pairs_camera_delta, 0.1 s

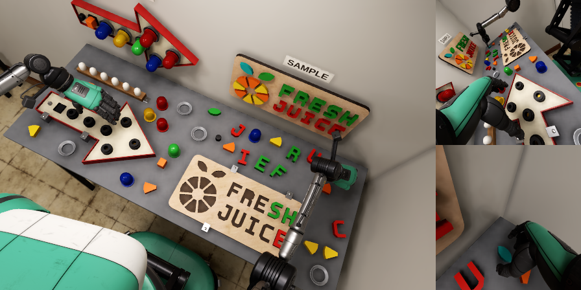R 415 92 997, 3 8 100, 96 26 -5, 43, tips 15 7 124, 15 87 126, 6 43 74, -10 40 66, -21 39 60. L -385 -93 906, -5 40 92, -96 -27 6, 96, tips 15 12 123, 21 -106 124, 4 -106 125, -13 -107 122, -28 -104 102. Base. Camera 960, 7 -41 -91

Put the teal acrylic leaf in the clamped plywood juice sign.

R: position x=-1 y=+1 z=+5 rotation rx=-0.2 ry=+1.4 rz=+1.5 grip=-5 thumb thumb_x=+0 thumb_y=+5 thumb_z=+0 index index_x=+0 index_y=-5 index_z=+0 middle middle_x=+0 middle_y=+0 middle_z=-1 ring ring_x=+0 ring_y=+0 ring_z=+0 little little_x=+0 little_y=+0 little_z=+0 | L: position x=+0 y=+0 z=+0 | base forward=+0 left=+0 turn_left=+0.0
